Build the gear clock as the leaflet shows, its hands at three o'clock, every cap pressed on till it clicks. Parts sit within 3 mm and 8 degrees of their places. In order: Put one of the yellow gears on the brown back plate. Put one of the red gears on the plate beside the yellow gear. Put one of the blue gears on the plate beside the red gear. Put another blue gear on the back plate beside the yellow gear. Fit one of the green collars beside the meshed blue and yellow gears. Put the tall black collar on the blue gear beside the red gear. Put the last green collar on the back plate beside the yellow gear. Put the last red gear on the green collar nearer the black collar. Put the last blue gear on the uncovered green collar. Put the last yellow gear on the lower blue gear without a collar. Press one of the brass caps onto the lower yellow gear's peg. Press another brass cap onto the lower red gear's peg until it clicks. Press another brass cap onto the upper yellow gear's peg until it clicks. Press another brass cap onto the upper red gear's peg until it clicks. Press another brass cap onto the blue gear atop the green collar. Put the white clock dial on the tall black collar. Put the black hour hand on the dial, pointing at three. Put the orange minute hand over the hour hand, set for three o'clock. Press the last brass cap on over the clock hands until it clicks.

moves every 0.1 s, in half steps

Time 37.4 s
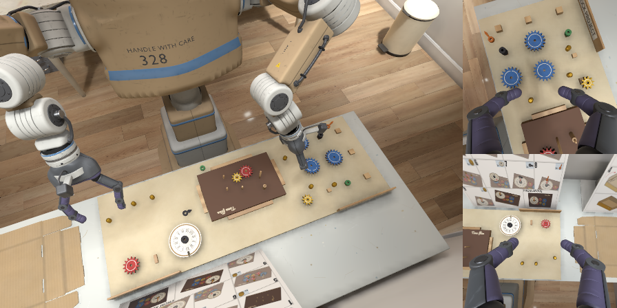C564 R423644288517587453406500467071t500456646i500544647e362568334 L551679340540592503509499400058t500537637i500463638e546581374

L601508521501506489500
L601514521501506489500
L596520520500506492500e551526519
L588528518500506492500e553540519
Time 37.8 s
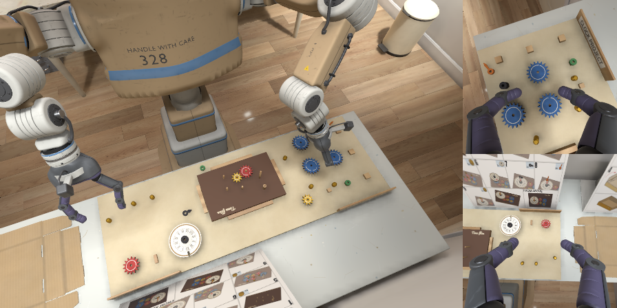C564 R423644288517587453406500467071t500456646i500544647e362568334 L574683344546589502504500400058t500537637i500463638e557583378

L577534517500506492500e550552516
L546538510500504492500e533552508
L521538507
L503524503
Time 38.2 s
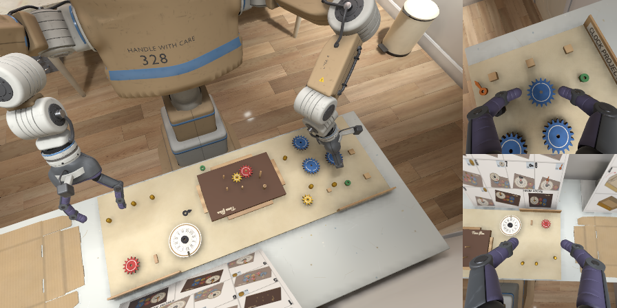C564 R423644288517587453406500467071t500456646i500544647e362568334 L583691346550587501502501400058t500537637i500463638e564593380

L499506502498502499500
hold
hold
hold
hold
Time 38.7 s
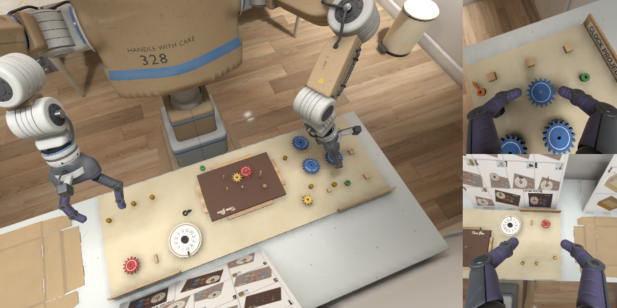C564 R423644288517587453406500467071t500456646i500544647e362568334 L583692346550586500501500400058t500537637i500463638e564594380

L496498501
hold
hold
hold
L498508501
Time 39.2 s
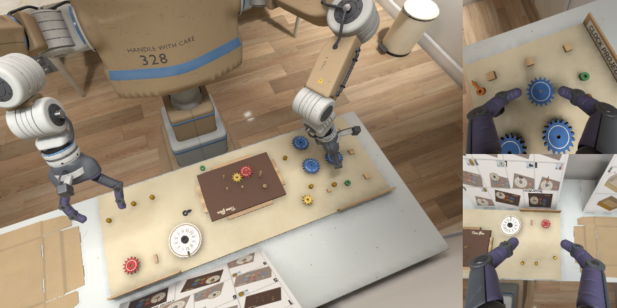C564 R423644288517587453406500467071t500456646i500544647e362568334 L583692346550586500501500400058t500537637i500463638e564594380

L500520500e501524496
L501526502e503536495
L501524504500500500500e503532497
L499518502
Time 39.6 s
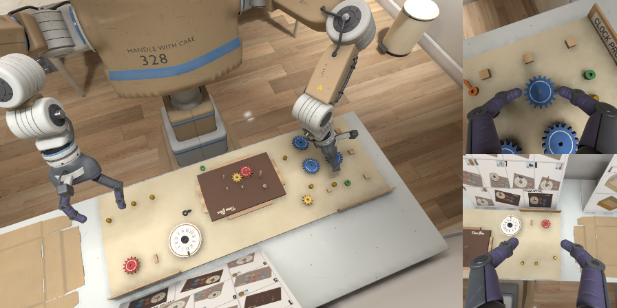C564 R423644288517587453406500467071t500456646i500544647e362568334 L583696346550586500501500400058t500537637i500463638e565599380

L501512502t500498498i500505493
L501508502t500495494
L501504502t500496494i500504494
L501502502t500498498i500500501
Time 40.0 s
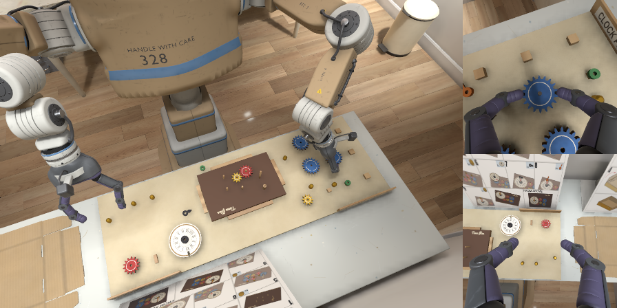C564 R423644288517587453406500467071t500456646i500544647e362568334 L583699346550586500501500400051t500534632i500467632e565601379

Lt500499504i500506500
L501498504t500495503i500512498
Lt500491501i500516496
Lt500490498
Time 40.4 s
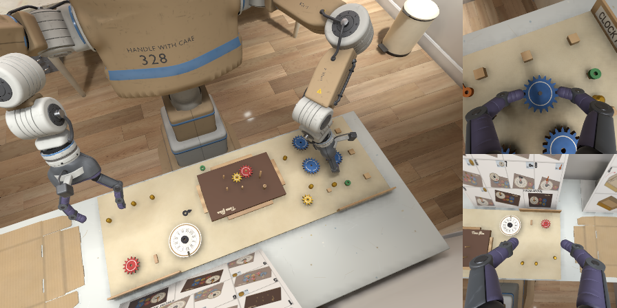C564 R423644288517587453406500467071t500456646i500544647e362568334 L583699346550586500501500400050t500535635i500468632e565601379

Lt500489495i500515493
hold
hold
hold
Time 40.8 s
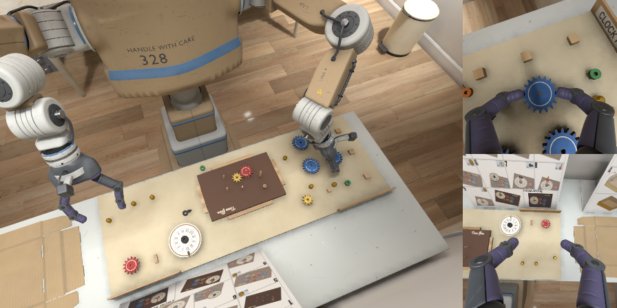C564 R423644288517587453406500467071t500456646i500544647e362568334 L583699346550586500501500400049t500533634i500467632e565601379

L501498502
L499486502500502500500
L494466502500508500500
L479450497502518499500
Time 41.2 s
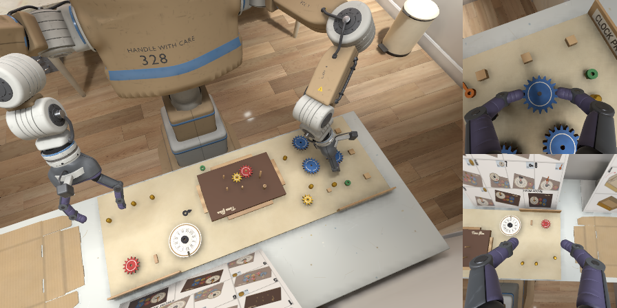C564 R423644288517587453406500467071t500456646i500544647e362568334 L583698346550586500499500400049t500533633i500467632e565599380

L454446490502530499500
L429448482502540499500
L413458478502544499500
L402466475503546497500
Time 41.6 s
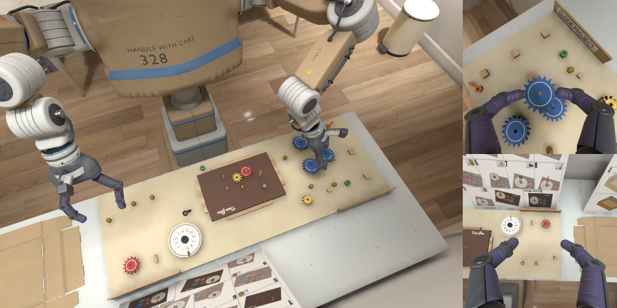C564 R423644288517587453406500467071t500456646i500544647e362568334 L572688342549586489476501403049t500533633i500467632e562591379

L401476477503546497500
L400480475502546499500e448480475
L400484475502546499500
L400488475501548498500
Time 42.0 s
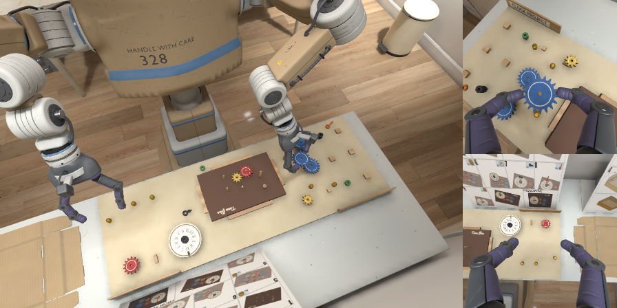C564 R423644288517587453406500467071t500456646i500544647e362568334 L548683336543586472442504419049t500533633i500467632e551587374

L400492475501548498500
L404496476501546498500
L409500477500542500500
L424504481500536500500
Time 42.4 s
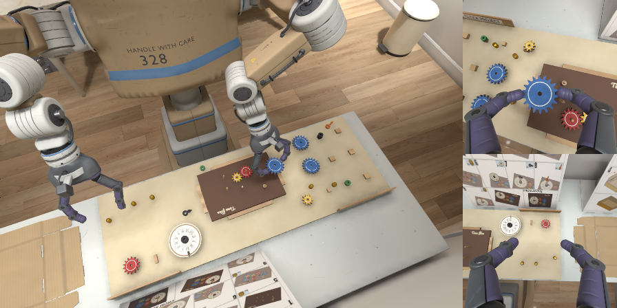C564 R423644288517587453406500467071t500456646i500544647e362568334 L528682330534585460418506443049t500533633i500467632e541587370

L445508488500528500500
L467508492498518501500
L487504499498508501500
hold
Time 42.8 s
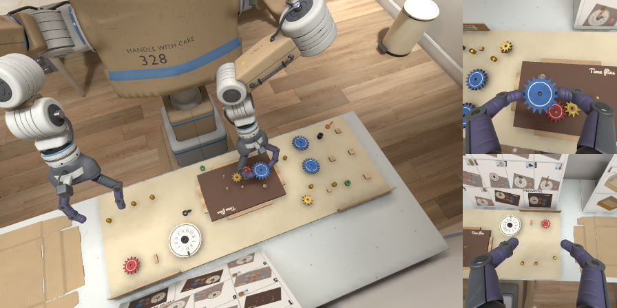C564 R423644288517587453406500467071t500456646i500544647e362568334 L519684327528585456411506455049t500533633i500467632e537588368

hold
L501496502
L501498502500500500500
L501500504503500497500
L501502504
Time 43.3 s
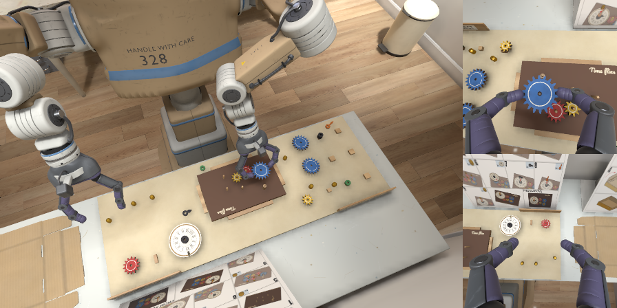C564 R423644288517587453406500467071t500456646i500544647e362568334 L519684327529585456411507455049t500533633i500467632e536588368

L501506504
L503510503
L503516503
L501522502
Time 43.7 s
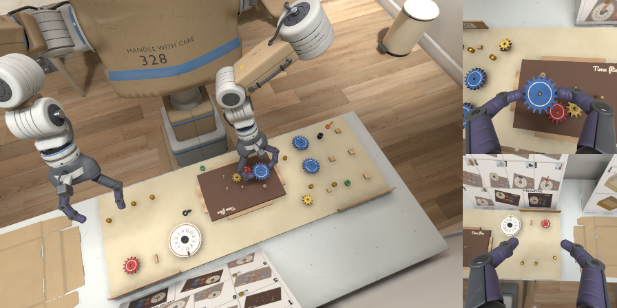C564 R423644288517587453406500467071t500456646i500544647e362568334 L519687327529585457411508455049t500533633i500467632e536590367

L501528502
L501532504
L501534504
L501532502
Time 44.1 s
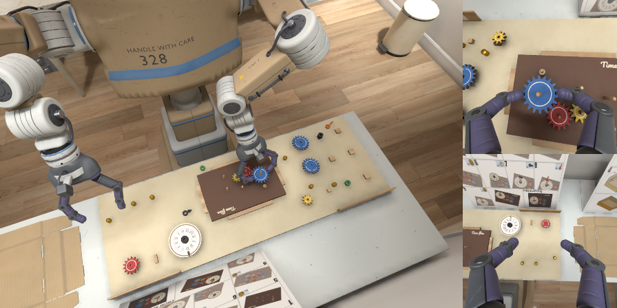C564 R423644288517587453406500467071t500456646i500544647e362568334 L519694327529585457411508455049t500533633i500467632e535596366

L501524502
L501514504
hold
hold
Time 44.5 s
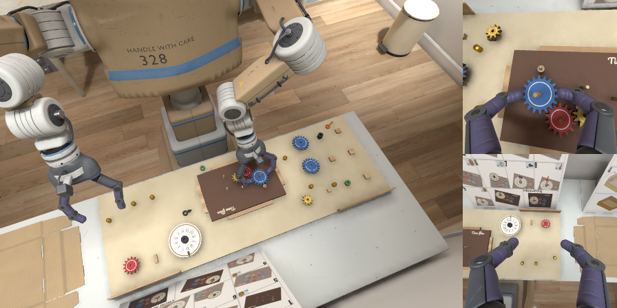C564 R423644288517587453406500467071t500456646i500544647e362568334 L519697327529585457411508455049t500533633i500467632e535599365

L501496504t500493498i500512496
L499494504t500498500i500504499
L500490506t500501502i500499502
L498486507t500503505i500497505
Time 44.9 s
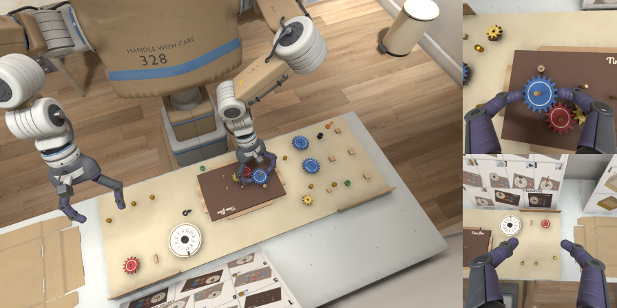C564 R423644288517587453406500467071t500456646i500544647e362568334 L519696328529585457411508455051t500534634i500467633e535599365

L500468506t500503505i500496506e499472504
L502448506
L509428510502500501500t500501501i500498502
L524418520503498503500t500500499i500500499
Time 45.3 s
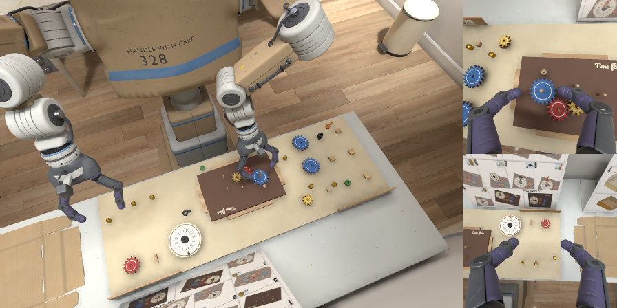C564 R423644288517587453406500467071t500456646i500544647e362568334 L520685329529586457411507455058t500537639i500463638e536590367

L551434542503498505500t500500498i500500499
L572462561506496507500t500501499
L586486572506496509500
L589502576506496509500
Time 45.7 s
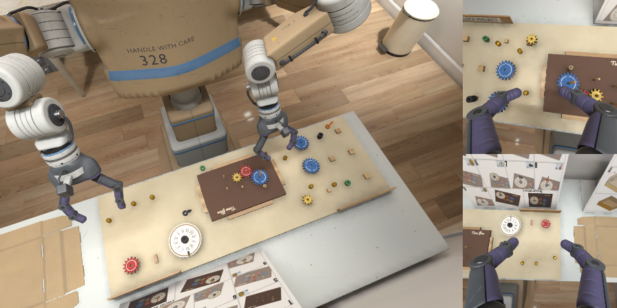C564 R423644288517587453406500467071t500456646i500544647e362568334 L535678342525589461411504454058t500537637i500463637e554582377

L586516574508496508500e602510570
L581524571508496506500e599524577
L576534567506498507500e600550585
L563540558506498507500e584562583
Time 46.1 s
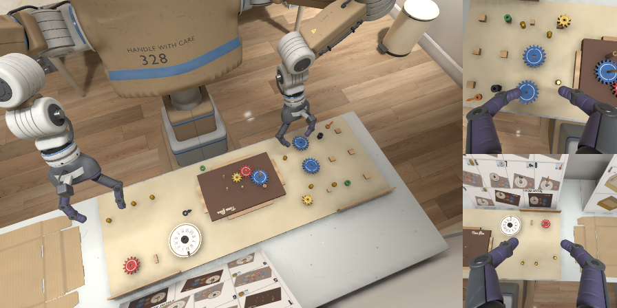C564 R423644288517587453406500467071t500456646i500544647e362568334 L552685356520592465412501452058t500538637i500463637e575587394

L546542539503496505500e559560565
L528540526503498503500e536556542
L511522511
hold
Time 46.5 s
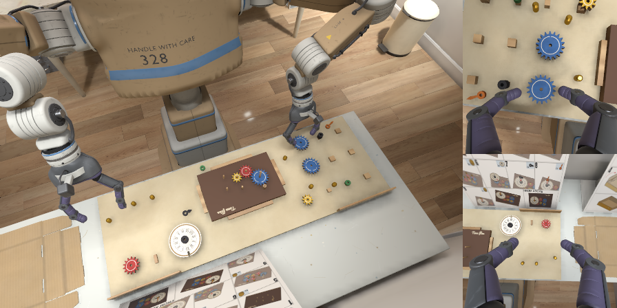C564 R423644288517587453406500467071t500456646i500544647e362568334 L557692360518593467413500451058t500538637i500463637e584598404

L498498501
hold
L499498502
hold
L499504502
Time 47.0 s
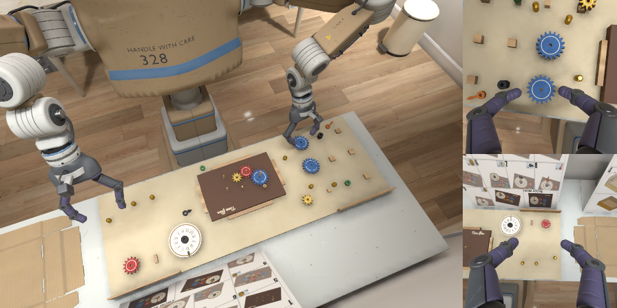C564 R423644288517587453406500467071t500456646i500544647e362568334 L557692360519593467413500451058t500538637i500463637e584598404

L496514501500498500500
L496522501
L498524501
L499522502
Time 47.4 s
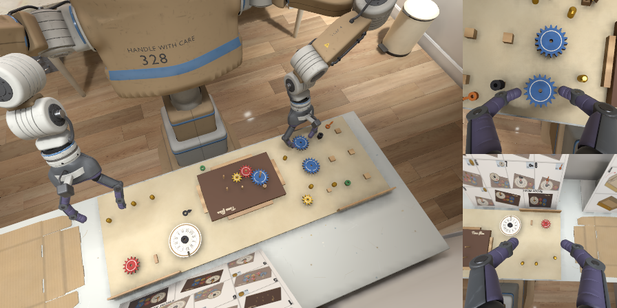C564 R423644288517587453406500467071t500456646i500544647e362568334 L557697360519593468413500450058t500538637i500463637e584601402

L501516502
L498510501t500496495i500505493
L498506501t500496494
L500502500t500496494i500505494e503516505
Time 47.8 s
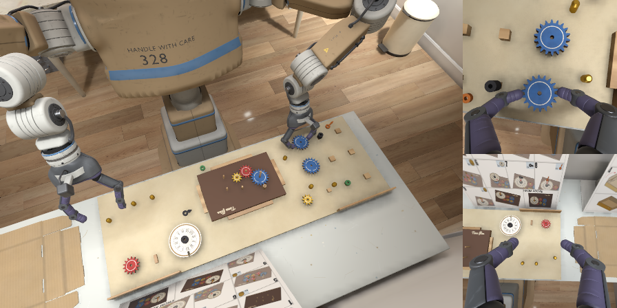C564 R423644288517587453406500467071t500456646i500544647e362568334 L557699360519593468413500451052t500535633i500466632e584604402

L500500500t500498500i500502501e506518509
Re503502497 Lt500497504i500508501e504512507
Lt500493503i500514499
Lt500491500i500515496
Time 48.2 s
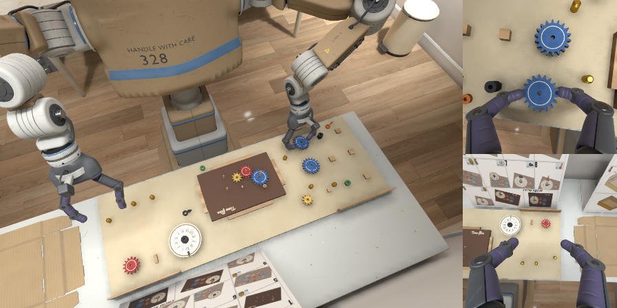C564 R423644288517587453406500467071t500456646i500544647e362568334 L557700360519593468413500451050t500534636i500468634e585606403

Lt500490497i500516493
Lt500490495
Li500515493
Lt500488493i500514496
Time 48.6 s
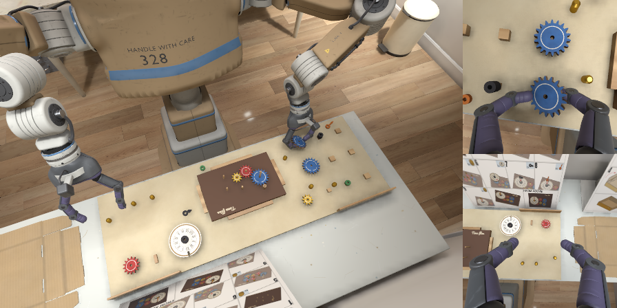C564 R423644288517587453406500467071t500456646i500544647e362568334 L557700360519593467413500451025t500524631i500482627e585606403

L499496502t500491495i500508499
L499492502t500501501i500496505
L497490503t500514507i500482510
L497488503t500519509i500478510
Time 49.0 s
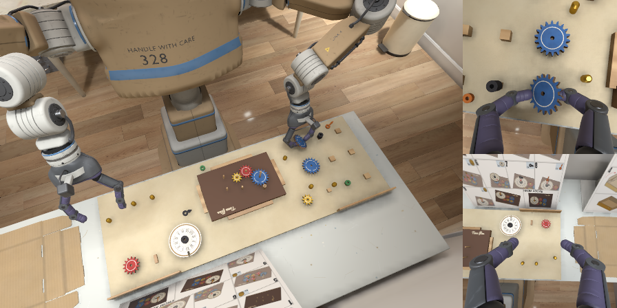C564 R423644288517587453406500467071t500456646i500544647e362568334 L557699360519593467413500451033t500526633i500477634e585606403

L497488503t500515506i500482507
L497488503i500490502
L497486503
L499480502
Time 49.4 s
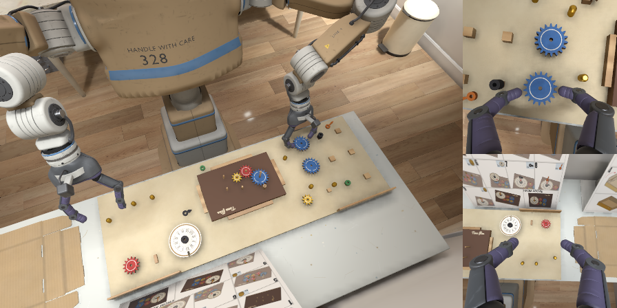C564 R423644288517587453406500467071t500456646i500544647e362568334 L556697360519593467413500451057t500537637i500463638e585604403

L499474502
L499468502
L499470502
hold
